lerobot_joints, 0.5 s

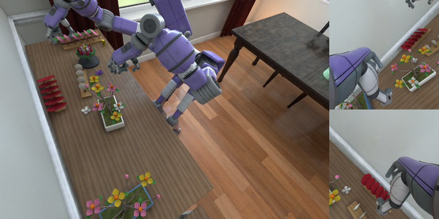R joints 135 46 -47 77 68 -107 18, 580 -313 416, 1 0 -100, 100 6 1, 40, tips 15 9 115, 15 84 116, 6 44 74, -10 40 66. L joints 152 30 -67 92 93 -96 41, 496 40 434, 0 0 -100, -89 45 0, 40, tips 15 -9 115, 15 -85 116, 7 -43 74, -10 -40 66. Torso joints 314. Base. Camera 769 477 923, -45 -34 -83, -71 69 11
{"right_j1.pos": 135.3, "right_j2.pos": 46.1, "right_j3.pos": -46.6, "right_j4.pos": 76.6, "right_j5.pos": 68.1, "right_j6.pos": -107.4, "right_j7.pos": 17.7, "right_grip.pos": 41, "right_thumb_x.pos": 14.6, "right_thumb_y.pos": 9.1, "right_thumb_z.pos": 115.1, "right_index_x.pos": 14.7, "right_index_y.pos": 84.1, "right_index_z.pos": 116.0, "right_middle_x.pos": 6.3, "right_middle_y.pos": 43.8, "right_middle_z.pos": 74.1, "right_ring_x.pos": -10.1, "right_ring_y.pos": 40.1, "right_ring_z.pos": 65.8, "left_j1.pos": 151.6, "left_j2.pos": 29.7, "left_j3.pos": -67.4, "left_j4.pos": 92.3, "left_j5.pos": 92.9, "left_j6.pos": -96.0, "left_j7.pos": 40.6, "left_grip.pos": 42, "left_thumb_x.pos": 14.6, "left_thumb_y.pos": -9.2, "left_thumb_z.pos": 115.1, "left_index_x.pos": 15.1, "left_index_y.pos": -84.7, "left_index_z.pos": 116.2, "left_middle_x.pos": 6.5, "left_middle_y.pos": -43.5, "left_middle_z.pos": 74.4, "left_ring_x.pos": -9.9, "left_ring_y.pos": -40.3, "left_ring_z.pos": 65.8, "t1.pos": 313.9, "forward.pos": 0.0, "left.pos": 0.0, "turn_left.pos": 0.0}

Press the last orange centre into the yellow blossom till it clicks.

{"done": true}
